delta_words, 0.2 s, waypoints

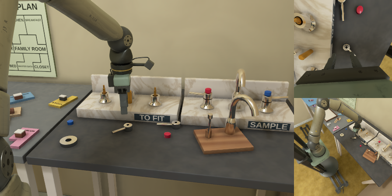R -85 381 828, 0 100 0, 3 0 -100, 45. Base. Camera 460, -1 39 92, 100 3 0

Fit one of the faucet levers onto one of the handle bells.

R right 7 down 18 near 12 ccw 8 B500500500
